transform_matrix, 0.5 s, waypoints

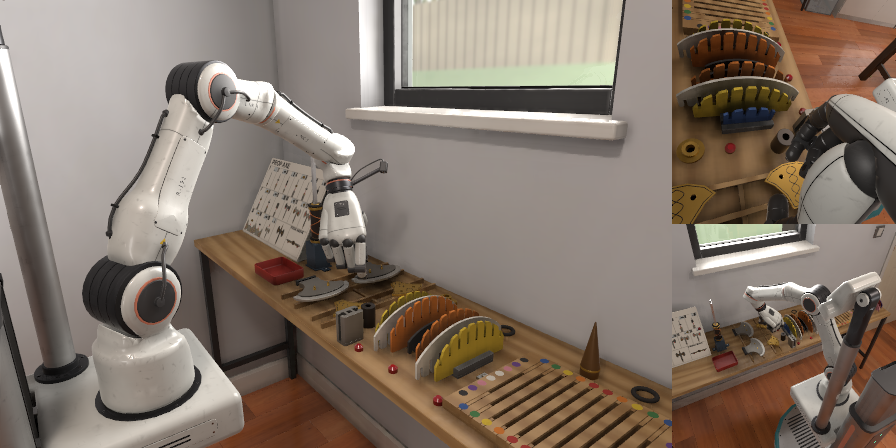R 595 110 104, 27 6 -96, -59 -78 -21, 28, tips 23 32 155, 24 101 156, 9 62 106, -14 57 94, -31 55 84. Base. Camera -50 -785 555, 51 81 -29, 84 -55 -4
matrix: 0.765 -0.586 0.268 0.595 -0.620 -0.783 0.058 0.110 0.175 -0.210 -0.962 0.104; gripper: 0.028; thumb: 0.023 0.032 0.155; index: 0.024 0.101 0.156; middle: 0.009 0.062 0.106; ring: -0.014 0.057 0.094; little: -0.031 0.055 0.084
base: 0.000 0.000 0.000

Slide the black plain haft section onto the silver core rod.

matrix: 0.310 -0.937 0.161 0.566 -0.942 -0.325 -0.078 0.072 0.125 -0.127 -0.984 0.079; thumb: 0.023 0.033 0.155; little: -0.030 0.055 0.084
